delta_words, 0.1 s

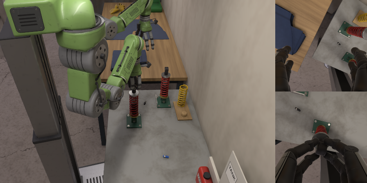R -14 765 996, 0 100 0, 29 0 -96, 9, tips 19 -11 147, 18 13 147, -18 11 147, -18 -12 147. L 46 679 1330, 0 100 0, 47 0 -88, 126, tips 18 74 147, 18 -74 147, -18 -74 147, -18 74 147. Base. Camera 1038, 1 63 78, 100 -1 0

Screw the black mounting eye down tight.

R left 1 cw 23 close 9t500507497i500492497m500492496r500510496 L right 0 tipaway 0 B500500500
